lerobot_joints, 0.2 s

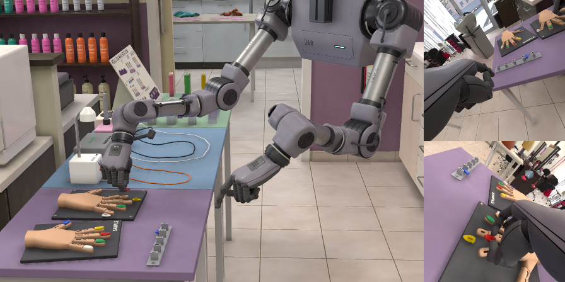R joints 38 5 56 30 -67 -46, 661 -253 45, 1 1 -100, 78 62 1, 2, tips 15 32 109, 22 55 110, 5 44 65, -12 42 58, -28 39 52. L joints 22 1 94 22 -79 -20, 597 211 125, 5 -12 -99, -91 41 -9, 0, tips 27 -83 88, 26 -110 121, 5 -41 64, -11 -37 59, -27 -37 55. Torso joints 498. Base. Camera 1539 1281 739, -59 -75 -30, -78 63 -2
{"right_j1.pos": 38.5, "right_j2.pos": 5.4, "right_j3.pos": 55.9, "right_j4.pos": 30.3, "right_j5.pos": -66.7, "right_j6.pos": -45.9, "right_grip.pos": 2, "right_thumb_x.pos": 15.3, "right_thumb_y.pos": 32.5, "right_thumb_z.pos": 109.3, "right_index_x.pos": 21.6, "right_index_y.pos": 54.9, "right_index_z.pos": 109.7, "right_middle_x.pos": 5.0, "right_middle_y.pos": 44.1, "right_middle_z.pos": 64.8, "right_ring_x.pos": -11.7, "right_ring_y.pos": 42.2, "right_ring_z.pos": 57.5, "right_little_x.pos": -27.5, "right_little_y.pos": 39.3, "right_little_z.pos": 52.3, "left_j1.pos": 22.5, "left_j2.pos": 1.4, "left_j3.pos": 94.2, "left_j4.pos": 21.7, "left_j5.pos": -78.9, "left_j6.pos": -19.9, "left_grip.pos": 0, "left_thumb_x.pos": 26.8, "left_thumb_y.pos": -83.3, "left_thumb_z.pos": 87.7, "left_index_x.pos": 26.5, "left_index_y.pos": -110.2, "left_index_z.pos": 121.1, "left_middle_x.pos": 5.0, "left_middle_y.pos": -40.6, "left_middle_z.pos": 63.6, "left_ring_x.pos": -11.2, "left_ring_y.pos": -37.5, "left_ring_z.pos": 58.9, "left_little_x.pos": -26.9, "left_little_y.pos": -36.6, "left_little_z.pos": 54.8, "t1.pos": 498.3, "forward.pos": 0.0, "left.pos": 0.0, "turn_left.pos": 0.0}

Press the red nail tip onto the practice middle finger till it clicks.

{"right_j1.pos": 40.6, "right_j2.pos": 5.6, "right_j3.pos": 52.6, "right_j4.pos": 32.2, "right_j5.pos": -67.3, "right_j6.pos": -50.1, "right_grip.pos": 0, "right_thumb_x.pos": 16.4, "right_thumb_y.pos": 37.4, "right_thumb_z.pos": 107.4, "right_index_x.pos": 21.7, "right_index_y.pos": 50.0, "right_index_z.pos": 107.1, "right_middle_x.pos": 5.0, "right_middle_y.pos": 44.0, "right_middle_z.pos": 65.2, "right_ring_x.pos": -11.6, "right_ring_y.pos": 42.2, "right_ring_z.pos": 57.4, "right_little_x.pos": -27.2, "right_little_y.pos": 39.0, "right_little_z.pos": 52.6, "left_j1.pos": 22.4, "left_j2.pos": 1.5, "left_j3.pos": 94.3, "left_j4.pos": 21.7, "left_j5.pos": -78.9, "left_j6.pos": -19.9, "left_grip.pos": 0, "left_thumb_x.pos": 26.9, "left_thumb_y.pos": -83.1, "left_thumb_z.pos": 87.6, "left_index_x.pos": 26.6, "left_index_y.pos": -110.7, "left_index_z.pos": 121.3, "left_middle_x.pos": 5.0, "left_middle_y.pos": -40.0, "left_middle_z.pos": 64.0, "left_ring_x.pos": -11.1, "left_ring_y.pos": -37.5, "left_ring_z.pos": 58.8, "left_little_x.pos": -26.7, "left_little_y.pos": -36.6, "left_little_z.pos": 54.8, "t1.pos": 498.2, "forward.pos": 0.0, "left.pos": 0.2, "turn_left.pos": 0.0}
